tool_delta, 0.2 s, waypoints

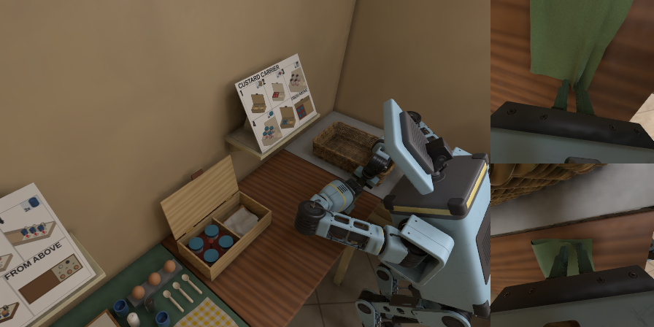R 567 1116 1114, -19 97 17, 72 25 -64, 18. L 406 1114 945, -19 97 17, 72 26 -64, 15. Base. Camera 1141, 0 65 76, 100 0 0

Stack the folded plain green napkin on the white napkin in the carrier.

R499503491495501500511 L500503491495500500513 B500501500
